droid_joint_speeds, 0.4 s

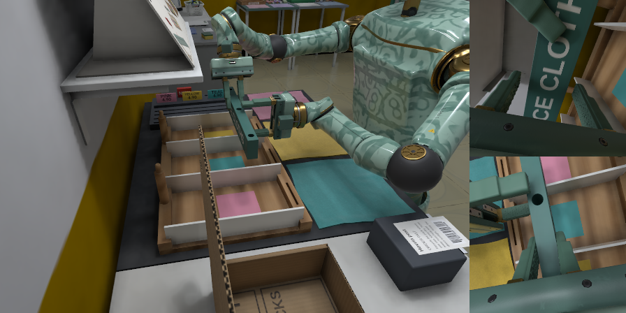R joints 96 6 -52 62 118 -113 1, 634 28 185, 2 50 -87, 100 -4 0, 24. L joints 84 35 -90 122 9 -102 32, 622 98 172, 100 -5 1, 1 0 -100, 73. Torso joints 188. Base. Camera 800 751 522, -18 -80 -57, -97 23 -1

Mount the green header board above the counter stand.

[0.00, 0.00, 0.00, 0.00, 0.00, 0.00, 0.00, 1.00, 0.13, -0.06, -0.06, -0.27, -0.02, 0.24, 0.01, 0.34, 0.001, 0.000, 0.000, 0.000]
